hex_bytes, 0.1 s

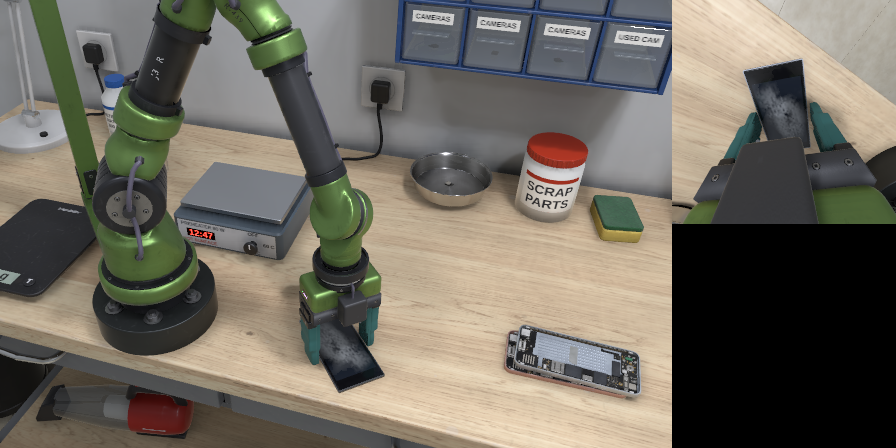R 9 644 585, 0 100 0, -91 0 -42, 71. Camera 656, 0 60 80, 100 -1 0

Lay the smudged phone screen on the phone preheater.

800800800800800800493
